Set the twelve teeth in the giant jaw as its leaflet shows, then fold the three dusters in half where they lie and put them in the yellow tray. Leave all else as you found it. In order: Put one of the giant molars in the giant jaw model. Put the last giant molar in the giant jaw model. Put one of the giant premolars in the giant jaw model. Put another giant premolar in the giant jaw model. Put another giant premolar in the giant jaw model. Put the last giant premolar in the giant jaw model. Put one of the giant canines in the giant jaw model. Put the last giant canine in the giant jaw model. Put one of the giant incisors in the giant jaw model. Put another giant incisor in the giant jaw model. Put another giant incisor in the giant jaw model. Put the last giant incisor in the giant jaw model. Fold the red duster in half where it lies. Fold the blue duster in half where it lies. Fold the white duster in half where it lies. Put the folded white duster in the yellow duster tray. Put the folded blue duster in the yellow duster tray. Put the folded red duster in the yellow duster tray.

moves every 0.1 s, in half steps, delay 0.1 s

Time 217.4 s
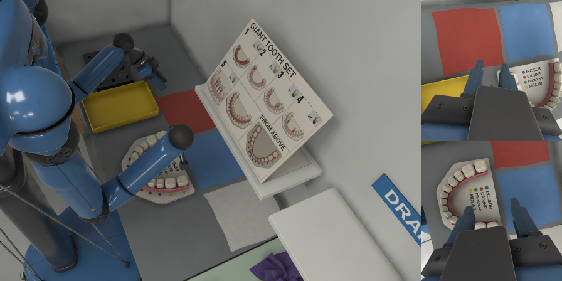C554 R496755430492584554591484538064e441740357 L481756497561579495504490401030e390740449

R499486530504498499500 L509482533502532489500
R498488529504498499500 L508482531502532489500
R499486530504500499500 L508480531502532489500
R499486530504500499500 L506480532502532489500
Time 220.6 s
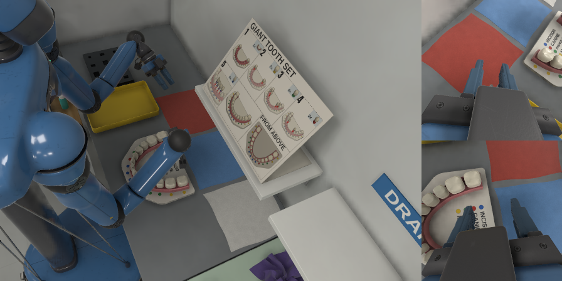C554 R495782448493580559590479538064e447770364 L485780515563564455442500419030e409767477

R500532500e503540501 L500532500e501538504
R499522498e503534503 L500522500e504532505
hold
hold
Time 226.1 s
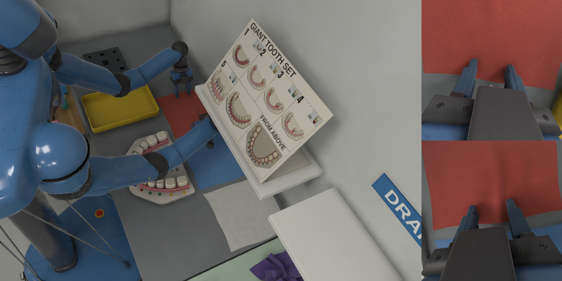C554 R519811489477582553592500540048e479753400 L499812535511597477408500460049e436758493

R500504500498500501497
L500504500500500500497
R500504500500500500497
L500504500500500500497
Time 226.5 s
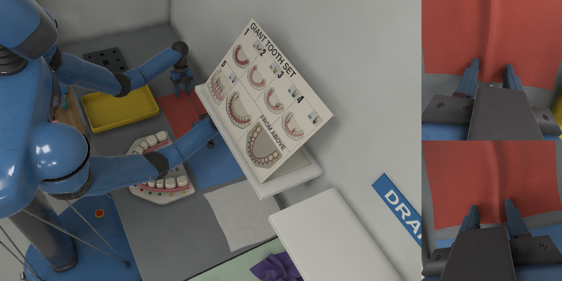C554 R519811489477582553592500540043e479753400 L499812535510597477408500460044e436758493

R500504500500500500497
L500504500500500500497
R502504499498500501497
L502504499500500500497
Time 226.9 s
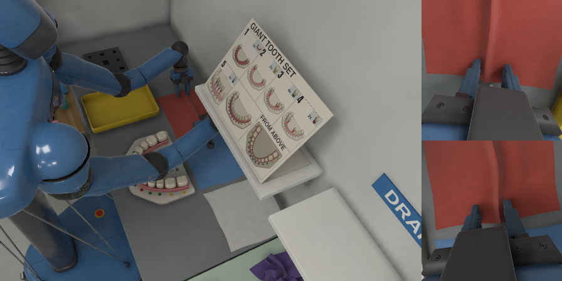C554 R519811489477582553592500540038e479753400 L499812535510597477408500460039e436758493

R500504500499502498497
L500504500498500501497
R500504500500500500497
L500504500499500498497
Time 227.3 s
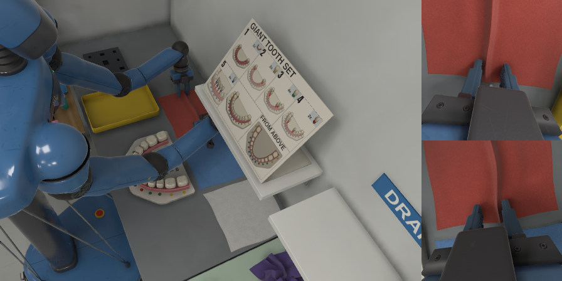C554 R519811489478582553592500540033e479754400 L500812535510597476408500460034e436758493

R500504500498500501497
L500504500500500500497
R500504500500500500497
L500504500500500500497
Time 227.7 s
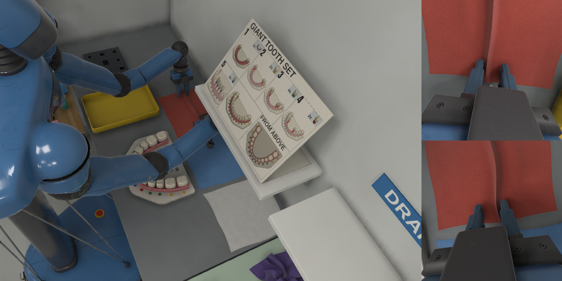C554 R519811489477582553592500540028e479753400 L500812535511597476408500460029e436758493

R502504499500500500497
L500504500500500500497
R500504500498500501497
L500504500500500500497
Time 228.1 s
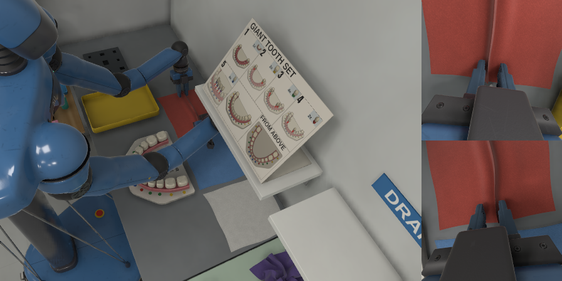C554 R519811489477582553592500540023e479753400 L500812535511597476408501460024e436758493

R500504500500500500497
L500504500500500500497
R500504500499500498497
L500504500498500501497
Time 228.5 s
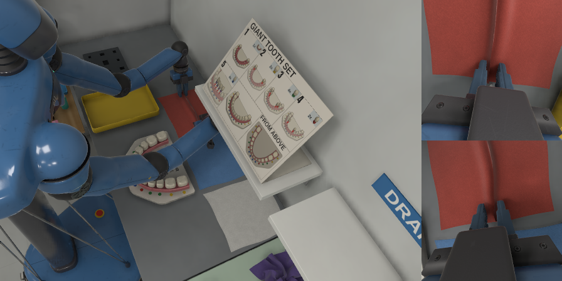C554 R519811489477582553592500540018e479753400 L500812535511597477408501460020e436759493

R500504500498500501497
L500504500500500500497
R502504499500500500497
L500504500500500500497
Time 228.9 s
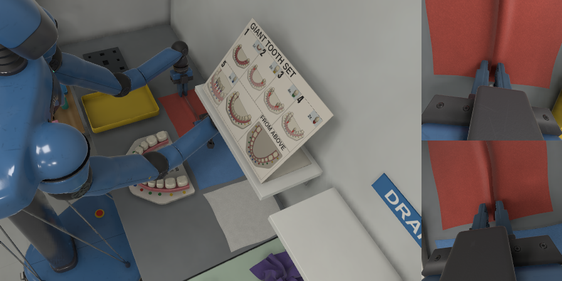C554 R519811489477582553592500540014e479753400 L500812535511597476408501460015e436758493

R500506500500502500497
L500504500500500500497
R499506498498500501497
L499504498499500503497
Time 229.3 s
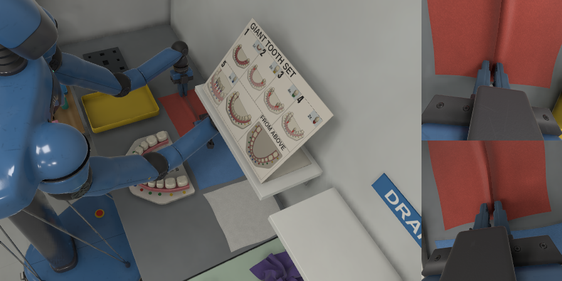C554 R519811489477582553592500540009e479753400 L500812535511597477408501461011e436758493

R502506499499500498497
L497504499500500500497
hold
R502504499498500501500
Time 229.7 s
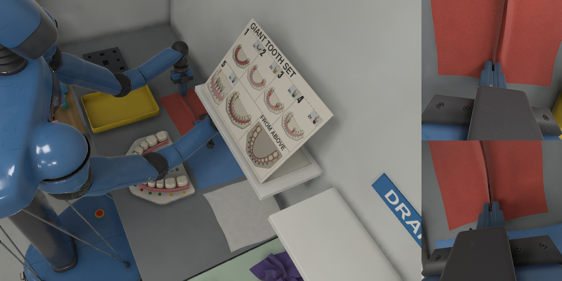C554 R519811489477582553592500540004e479753400 L500812535511597477408501461003e436758493

hold
hold
L499506498498498501540
L499508498498500501540
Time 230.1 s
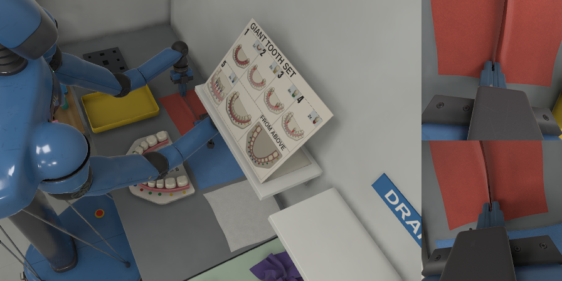C554 R519811489477582553592500540004e479753400 L500812535511597477408501461003e436759493

L497508499499500503540
L497508499501500502540
L499508498500500500540
L499508498498500501540
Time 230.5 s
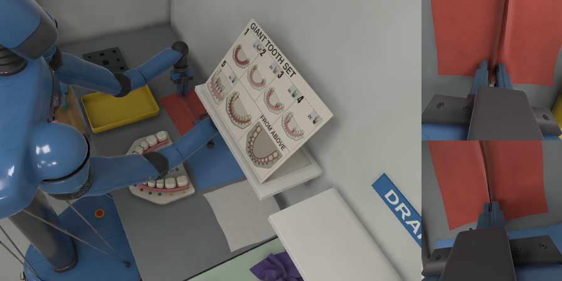C554 R519811489477582553592500540004e479753400 L500812535511597477408501461024e436758493

L497508499499500503532
hold
hold
hold
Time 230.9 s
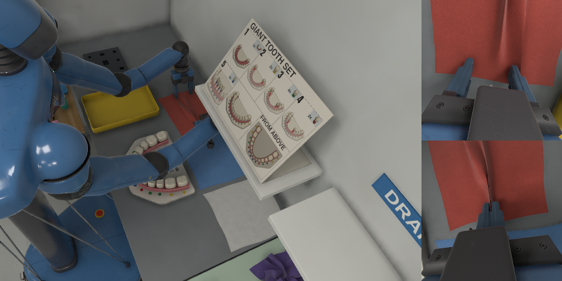C554 R519811489477582553592500540004e479753400 L500812535511597477408501461063e437758493

L497506499
L500504500
L506504504
L511504506
L516504507
L518504508
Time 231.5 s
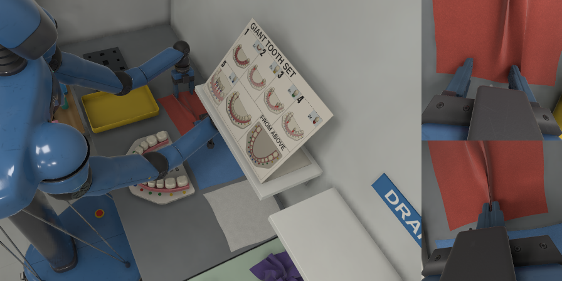C554 R519811489477582553592500540004e479753400 L501812536510597476408500461063e438757494

L518504508
L516504507
L515500505
L512496504
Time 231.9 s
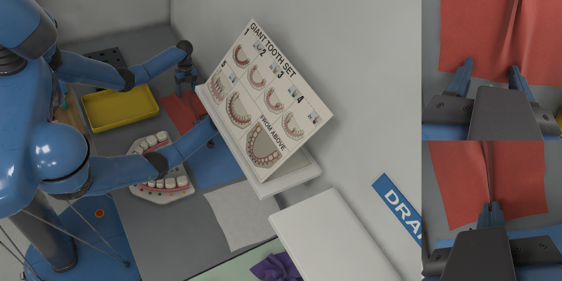C554 R519811489477582553592500540004e479753400 L504812537510597476408500461063e441753496

L503490501
L490486497
L477490492
L472498489
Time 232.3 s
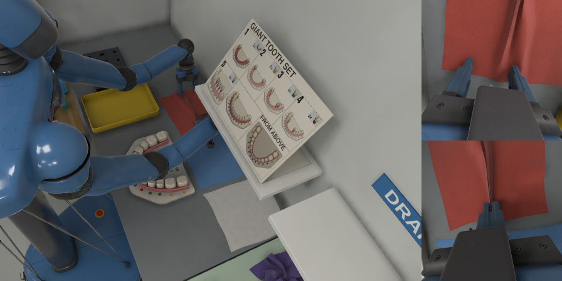C554 R519811489477582553592500540004e479753400 L505810537510597477408500461064e441753496

L477500492
L484500493
L492502495
L497502499
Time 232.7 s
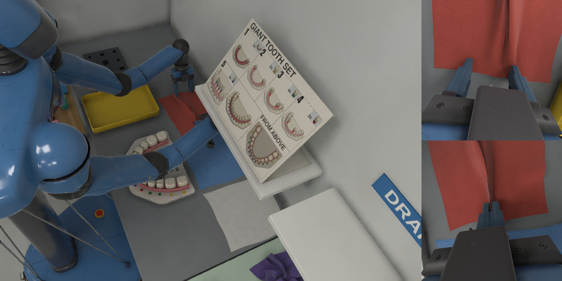C554 R519811489477582553592500540004e479753400 L500810535510597477408500461063e437758494

hold
hold
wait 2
L499498498500500500472
L497498497
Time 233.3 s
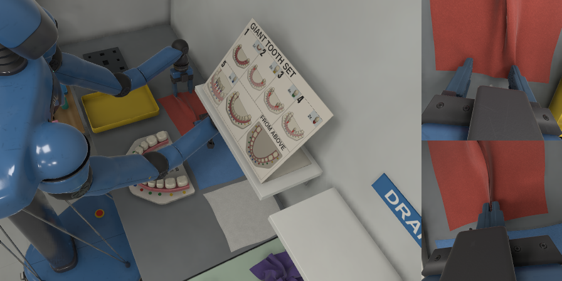C554 R519811489477582553592500540004e479753400 L499810535510597476408500461064e436758493

L492496495
L486494492
L486494491
L487498490
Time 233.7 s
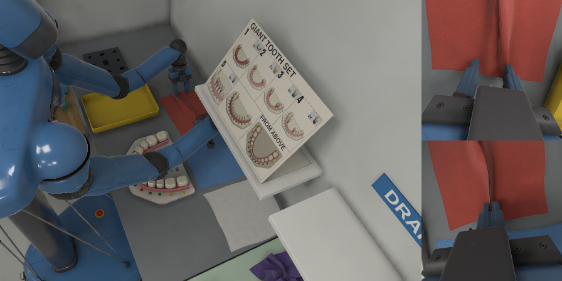C554 R519811489477582553592500540004e479753400 L497809534510597477408500460037e435760492

L491506493
L494512496
L497512497
L497514499
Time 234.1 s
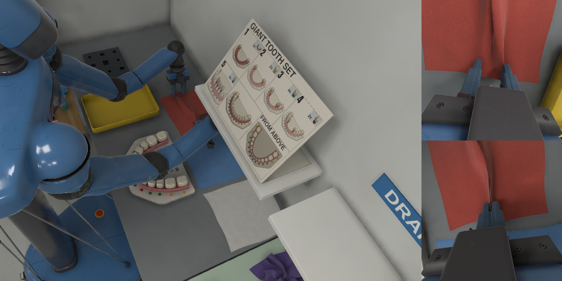C554 R519811489477582553592500540004e479753400 L495810532510597477408500460036e433762490

L500512500
L500510500
L500508500
hold
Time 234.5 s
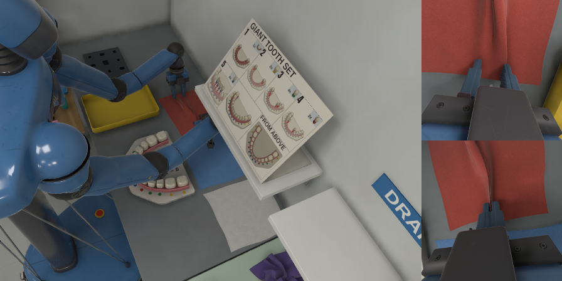C554 R519811489477582553592500540004e479753400 L495812532510597476408500461036e432762490

L502508499
hold
hold
L500508500499500498497
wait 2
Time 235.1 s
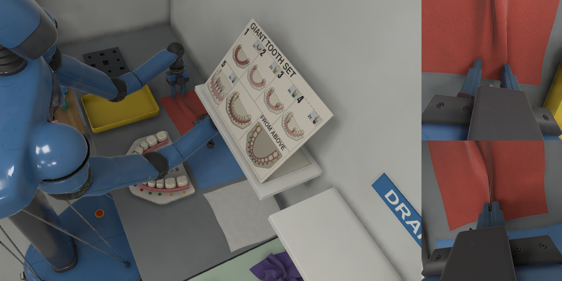C554 R519811489477582553592500540004e479753400 L495812532510597476408500460036e432762490

L502508499500500500500
hold
L503508501500500500497
hold
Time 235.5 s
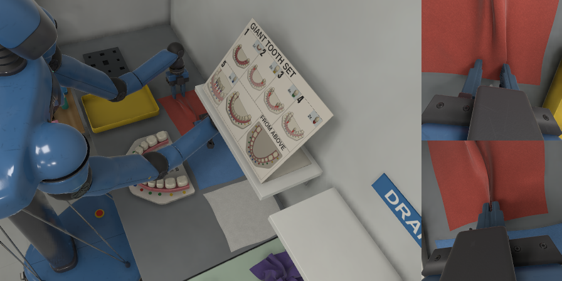C554 R519811489477582553592500540004e479753400 L495812532510597476408499460031e433762490

L503506501501500497497
hold
L504508500501500497497
hold
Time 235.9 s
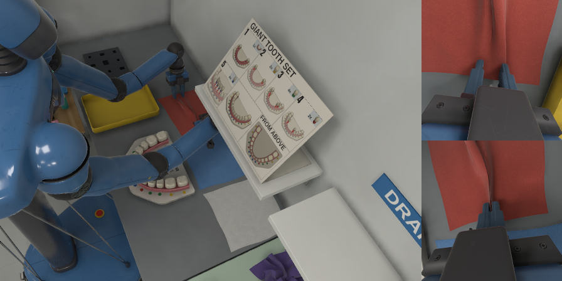C554 R519811489477582553592500540004e479753400 L495812532510597476408499460027e432762490

L503506501499500498497
hold
L505508502501500497497
hold
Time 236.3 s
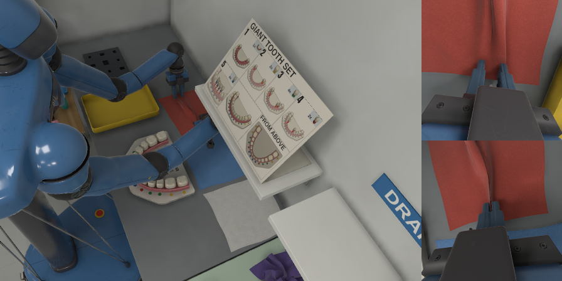C554 R519811489477582553592500540004e479753400 L495812532510597476408499460022e432762490

L504506500502500499497
hold
L503506501499500498497
L503506501
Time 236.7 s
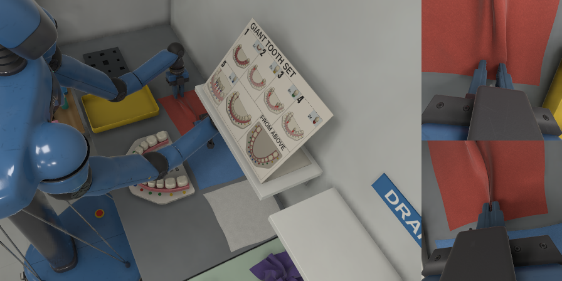C554 R519811489477582553592500540004e479753400 L495812532510597476408499460018e433762490

L503506501501502497497
hold
hold
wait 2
L503502503500500500518
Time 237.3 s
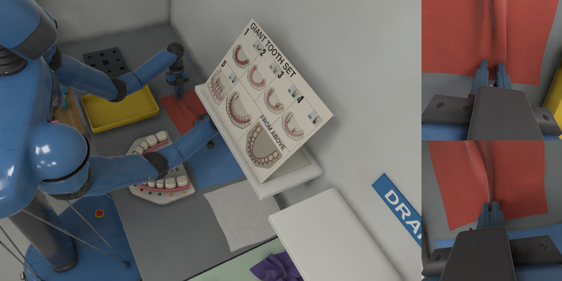C554 R519811489477582553592500540004e479753400 L495812532510597476408500461016e432762490

L503498503
L504494505504500500500
L502490506510500503500
L501492508517500506500
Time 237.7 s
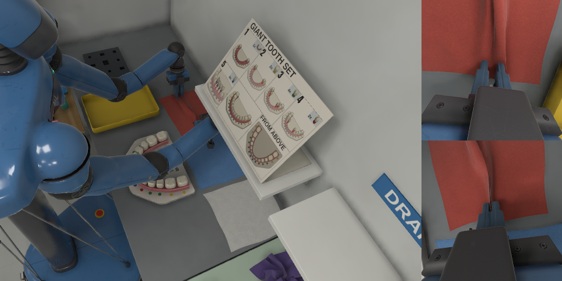C554 R519811489477582553592500540004e479753400 L495811533509597478408500460019e433762490

L501498513523500510500
L501502513526500511500
L500504511525500510500
L501508508516500507500
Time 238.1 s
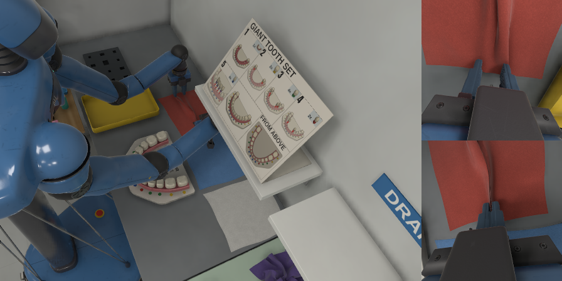C554 R519811489477582553592500540004e479753400 L495811535502600496408500461034e434763487

L501510504
L501510502
L500510500
hold
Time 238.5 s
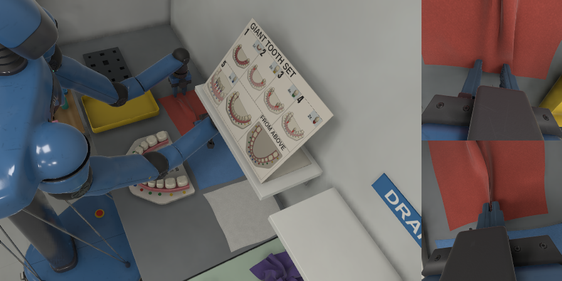C554 R519811489477582553592500540004e479753400 L495813536500600500408500461034e434764485

L502506499
hold
hold
L500506500500500500497
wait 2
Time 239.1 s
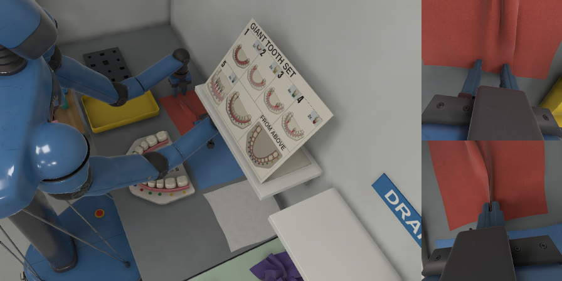C554 R519811489477582553592500540004e479753400 L495813536499600500408499461034e434764486

hold
hold
L502506499499500498497
hold
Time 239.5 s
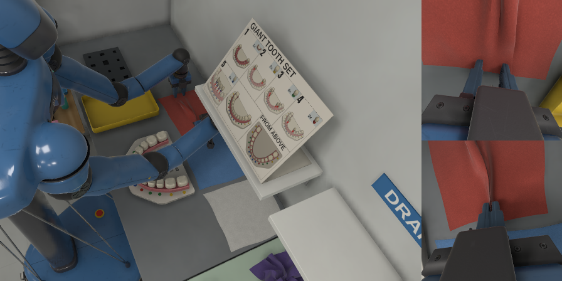C554 R519811489477582553592500540004e479753400 L495813536499600500408499461029e434764485

L503506501501500497497
hold
L503506501500500500497
hold
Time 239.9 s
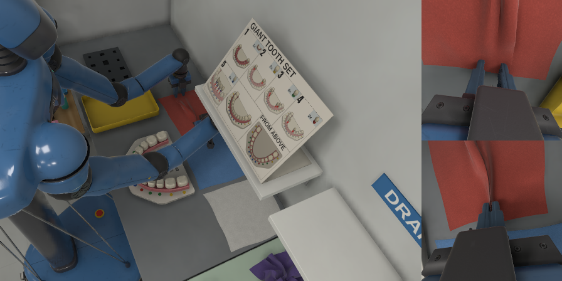C554 R519811489477582553592500540004e479753400 L495813536500600500408500461024e434764485

L503504501502500499497
hold
L502504499499500498497
hold
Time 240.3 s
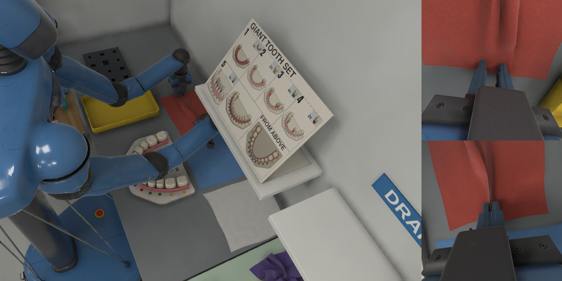C554 R519811489477582553592500540004e479753400 L495813536500600500408500461018e434764485

L500504500500500500497
hold
hold
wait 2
L500498500500500500540
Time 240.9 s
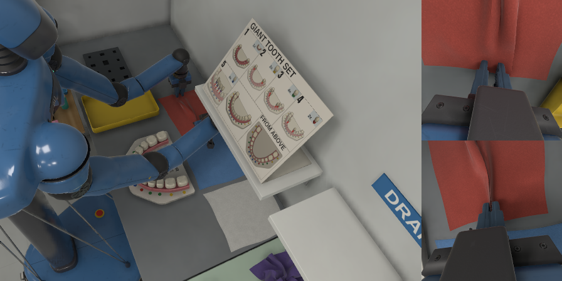C554 R519811489477582553592500540004e479753400 L495813536500600500408500461016e434764485

L502490499500500500540
L502482499500500500540
L502476499500500500538
L503484497
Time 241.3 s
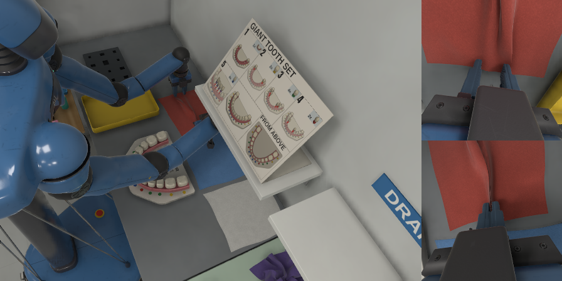C554 R519811489477582553592500540004e479753400 L495810536500600500408500461042e434764485

L504496494
L500508494
L496512495
L495514498
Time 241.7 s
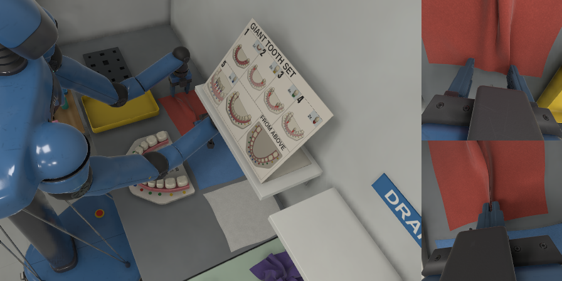C554 R519811489477582553592500540004e479753400 L495810534500600500408500461059e434764485

L496514500
L497514499
L499512498
L500508500
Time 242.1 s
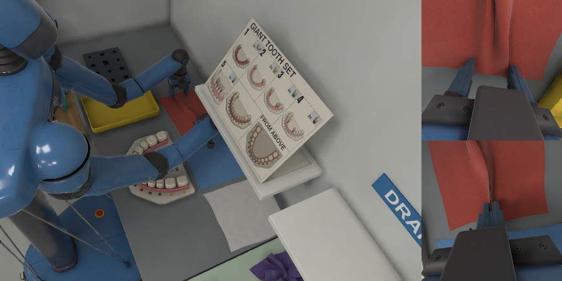C554 R519811489477582553592500540004e479753400 L494813534500600500408500461059e433765484

L500508500
hold
hold
L500508500498500501497
hold
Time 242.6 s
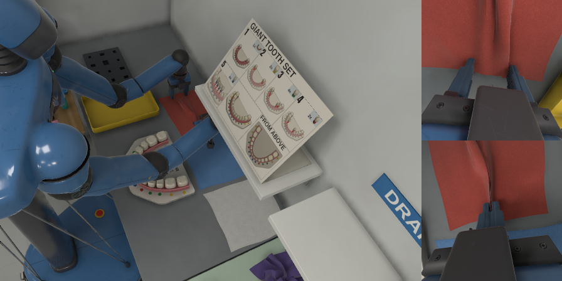C554 R519811489477582553592500540004e479753400 L494813534500600500408500461059e433765484

hold
hold
L503506501502500499497
hold
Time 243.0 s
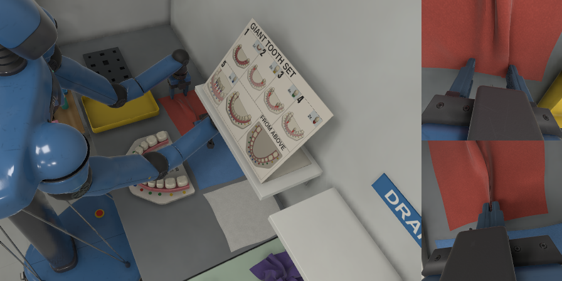C554 R519811489477582553592500540004e479753400 L494813534499600500408499461054e434764485

L503506501499500498497
hold
L503506501499500498497
hold
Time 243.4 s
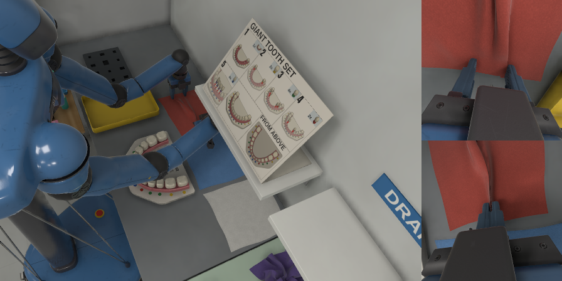C554 R519811489477582553592500540004e479753400 L494813534499600499408499461050e433764484

L503506501502500499497
hold
hold
L502506499
L500506500499500498500
